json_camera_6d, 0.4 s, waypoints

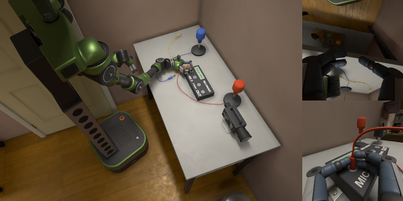R 296 -223 1520, 84 41 -35, -54 70 -48, 6, tips 0 -12 127, 12 11 130, -12 12 130. L -127 -241 1597, 36 42 84, -38 -75 54, 25, tips 0 22 130, 12 -20 131, -12 -20 131. Base. Camera 2134, -9 -51 -85
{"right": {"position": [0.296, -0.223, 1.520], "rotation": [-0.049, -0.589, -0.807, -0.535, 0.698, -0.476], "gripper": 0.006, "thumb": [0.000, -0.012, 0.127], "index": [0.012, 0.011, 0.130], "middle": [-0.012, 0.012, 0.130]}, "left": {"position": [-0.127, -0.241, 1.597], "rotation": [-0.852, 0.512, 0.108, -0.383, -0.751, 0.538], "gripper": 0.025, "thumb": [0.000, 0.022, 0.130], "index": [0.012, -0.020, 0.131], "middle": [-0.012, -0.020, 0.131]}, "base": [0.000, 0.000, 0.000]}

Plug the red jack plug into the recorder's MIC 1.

{"right": {"position": [0.296, -0.222, 1.521], "rotation": [-0.053, -0.578, -0.814, -0.534, 0.705, -0.466], "gripper": 0.025, "thumb": [0.000, -0.021, 0.129], "index": [0.012, 0.021, 0.131], "middle": [-0.012, 0.021, 0.131]}, "left": {"position": [-0.127, -0.241, 1.598], "rotation": [-0.853, 0.511, 0.108, -0.383, -0.752, 0.537], "gripper": 0.025, "thumb": [0.000, 0.021, 0.130], "index": [0.012, -0.020, 0.130], "middle": [-0.012, -0.020, 0.130]}, "base": [0.000, 0.000, 0.000]}
